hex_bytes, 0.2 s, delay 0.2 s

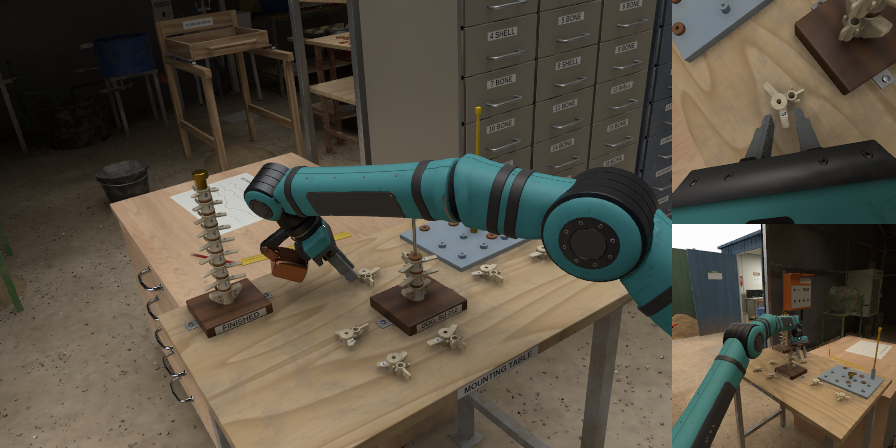R -34 574 981, 54 84 8, 15 0 -99, 30. Camera 605, -4 43 90, 99 10 0

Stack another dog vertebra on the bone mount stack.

7FC7FF8067FD807800FFF
